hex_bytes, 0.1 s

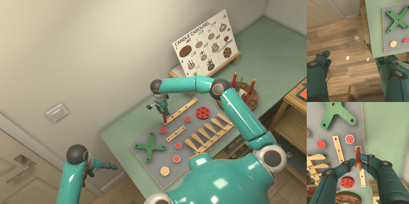R -102 1131 704, 2 100 0, -54 1 84, 8, tips 0 -14 146, 12 11 147, -12 11 147. L -373 972 312, -1 100 0, 92 1 38, 126, tips 0 75 145, 12 -74 147, -12 -74 147. Base. Camera 1286, -12 82 56, 99 14 0

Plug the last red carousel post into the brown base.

7F87F3775800800800FFF800800800800800800800800800800800800800800800000800800800800800800800800800800800800
